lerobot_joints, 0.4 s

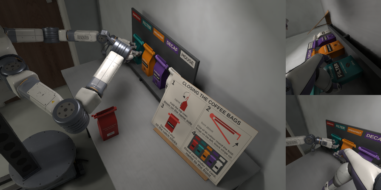R joints 88 85 -73 105 118 -62 18, 491 -331 261, -12 56 -82, 98 20 -1, 96, tips 15 -13 123, 24 104 125, 6 106 125, -10 40 66, -21 39 59. L joints 72 -5 -72 48 76 -20 -89, 751 -205 137, 89 -25 -39, 27 96 0, 62, tips 15 -8 125, 24 -84 126, 6 -84 125, -11 -43 56, -22 -42 51. Torso joints 605. Base. Camera -31 -1050 891, 50 50 -71, 72 -70 1
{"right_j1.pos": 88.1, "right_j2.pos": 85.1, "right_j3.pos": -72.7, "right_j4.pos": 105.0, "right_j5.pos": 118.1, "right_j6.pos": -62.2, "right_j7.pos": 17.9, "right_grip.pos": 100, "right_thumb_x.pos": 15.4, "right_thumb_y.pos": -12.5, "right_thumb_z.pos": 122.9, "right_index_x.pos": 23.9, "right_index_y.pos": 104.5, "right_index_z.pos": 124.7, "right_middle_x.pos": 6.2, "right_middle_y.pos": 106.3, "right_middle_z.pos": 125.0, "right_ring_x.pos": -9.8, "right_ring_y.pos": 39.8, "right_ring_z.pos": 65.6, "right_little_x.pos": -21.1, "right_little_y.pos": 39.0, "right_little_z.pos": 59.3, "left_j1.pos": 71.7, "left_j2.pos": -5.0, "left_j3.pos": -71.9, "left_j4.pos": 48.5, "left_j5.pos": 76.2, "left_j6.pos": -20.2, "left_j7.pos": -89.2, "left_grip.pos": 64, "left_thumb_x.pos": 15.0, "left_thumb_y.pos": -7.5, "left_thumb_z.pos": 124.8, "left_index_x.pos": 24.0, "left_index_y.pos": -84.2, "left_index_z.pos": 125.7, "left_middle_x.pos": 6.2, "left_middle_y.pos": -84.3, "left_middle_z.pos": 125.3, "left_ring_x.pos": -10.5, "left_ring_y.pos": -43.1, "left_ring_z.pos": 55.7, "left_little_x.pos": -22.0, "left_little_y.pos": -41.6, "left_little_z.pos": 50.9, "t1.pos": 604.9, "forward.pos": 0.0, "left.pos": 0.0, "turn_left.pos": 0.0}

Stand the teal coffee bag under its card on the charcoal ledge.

{"right_j1.pos": 88.0, "right_j2.pos": 85.0, "right_j3.pos": -72.8, "right_j4.pos": 105.0, "right_j5.pos": 118.1, "right_j6.pos": -62.0, "right_j7.pos": 17.8, "right_grip.pos": 100, "right_thumb_x.pos": 15.4, "right_thumb_y.pos": -12.6, "right_thumb_z.pos": 122.8, "right_index_x.pos": 24.0, "right_index_y.pos": 106.3, "right_index_z.pos": 124.5, "right_middle_x.pos": 6.2, "right_middle_y.pos": 106.5, "right_middle_z.pos": 124.7, "right_ring_x.pos": -9.9, "right_ring_y.pos": 39.9, "right_ring_z.pos": 65.1, "right_little_x.pos": -21.3, "right_little_y.pos": 39.3, "right_little_z.pos": 58.4, "left_j1.pos": 71.6, "left_j2.pos": -5.0, "left_j3.pos": -72.2, "left_j4.pos": 48.3, "left_j5.pos": 76.7, "left_j6.pos": -20.0, "left_j7.pos": -89.5, "left_grip.pos": 63, "left_thumb_x.pos": 15.1, "left_thumb_y.pos": -6.5, "left_thumb_z.pos": 124.8, "left_index_x.pos": 24.3, "left_index_y.pos": -85.3, "left_index_z.pos": 125.7, "left_middle_x.pos": 6.0, "left_middle_y.pos": -84.9, "left_middle_z.pos": 125.3, "left_ring_x.pos": -10.8, "left_ring_y.pos": -43.5, "left_ring_z.pos": 55.5, "left_little_x.pos": -21.5, "left_little_y.pos": -41.5, "left_little_z.pos": 50.8, "t1.pos": 605.7, "forward.pos": 0.0, "left.pos": 0.0, "turn_left.pos": 0.0}
